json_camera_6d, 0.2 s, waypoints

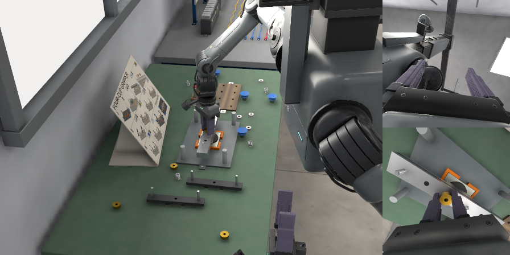R 65 7 1950, 4 83 56, -54 -45 71, 27. L 182 153 964, 4 -96 -28, -15 27 -95, 94. Base. Camera 1191, -4 -83 -56
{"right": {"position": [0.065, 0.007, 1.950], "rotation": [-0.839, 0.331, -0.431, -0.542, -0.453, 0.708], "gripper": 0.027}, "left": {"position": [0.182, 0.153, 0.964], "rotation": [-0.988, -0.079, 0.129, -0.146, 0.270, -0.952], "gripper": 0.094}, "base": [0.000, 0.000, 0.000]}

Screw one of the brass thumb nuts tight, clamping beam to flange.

{"right": {"position": [0.064, 0.007, 1.951], "rotation": [-0.995, 0.084, -0.057, -0.094, -0.556, 0.826], "gripper": 0.000}, "left": {"position": [0.182, 0.153, 0.964], "rotation": [-0.988, -0.079, 0.129, -0.146, 0.270, -0.952], "gripper": 0.094}, "base": [0.000, 0.000, 0.000]}
